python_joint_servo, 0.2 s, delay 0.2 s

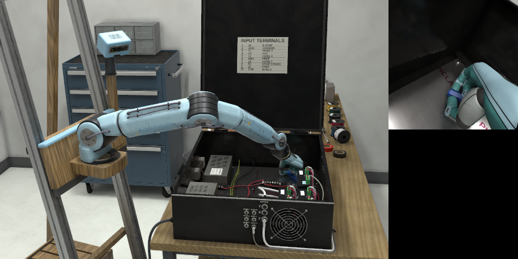R joints -2 71 49 80 -62 19 30, 845 390 736, -20 17 -97, 73 69 -3, 2, tips 17 34 106, 19 58 107, 6 45 63, -10 41 56, -22 42 51. Torso joints 550. Camera 1310 -1494 1633, -40 85 -34, 91 42 -3
arm.servo_j([-0.038, 1.234, 0.856, 1.391, -1.090, 0.330, 0.525])
arm.gripper.move(0.002)
arm.move_thumb(0.017, 0.034, 0.106)
arm.move_index(0.019, 0.058, 0.107)
arm.move_middle(0.006, 0.045, 0.063)
arm.move_ring(-0.010, 0.041, 0.056)
arm.move_little(-0.022, 0.042, 0.051)
torso.move(0.550)

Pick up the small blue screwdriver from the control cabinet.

arm.servo_j([0.060, 1.305, 1.012, 1.431, -1.058, 0.429, 0.254])
arm.gripper.move(0.000)
arm.move_thumb(0.017, 0.034, 0.105)
arm.move_index(0.019, 0.057, 0.107)
arm.move_middle(0.006, 0.044, 0.063)
